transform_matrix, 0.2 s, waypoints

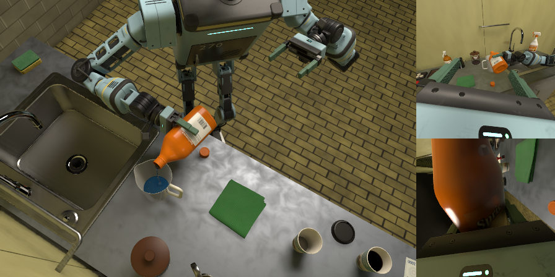R 483 -216 192, 74 67 -1, 2 -4 -100, 73. L 378 104 358, 45 -89 -9, -86 -41 -29, 110. Camera 913 -360 1138, -40 18 -90, 26 96 8
right matrix: 0.668 0.024 0.744 0.483 -0.743 -0.044 0.668 -0.216 0.049 -0.999 -0.012 0.192; gripper: 0.073
left matrix: -0.219 -0.864 0.454 0.378 -0.208 -0.413 -0.887 0.104 0.953 -0.288 -0.089 0.358; gripper: 0.110

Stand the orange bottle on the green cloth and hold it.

right matrix: 0.642 0.166 0.749 0.482 -0.706 -0.253 0.661 -0.216 0.299 -0.953 -0.046 0.173; gripper: 0.063
left matrix: -0.219 -0.864 0.454 0.378 -0.208 -0.413 -0.887 0.104 0.953 -0.289 -0.089 0.358
